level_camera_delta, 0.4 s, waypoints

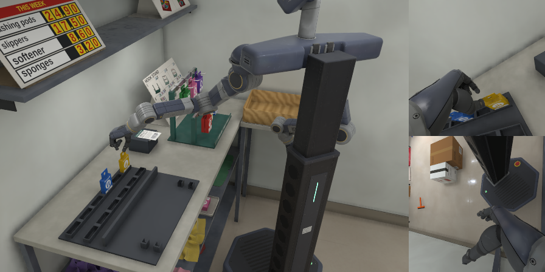R 538 965 1427, 87 43 25, -20 76 -62, 96, tips 15 -12 123, 21 106 124, 4 106 125, -13 107 122, -28 104 102. L -354 799 1237, -12 99 2, 97 12 -19, 6, tips 15 -32 125, 16 -62 125, 7 -44 74, -10 -41 66, -22 -39 59. Base. Camera 944, 1 51 86, 100 -1 0

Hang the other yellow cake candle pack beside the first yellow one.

L500522500500500500499i500501500m499500500r500500499l500500500
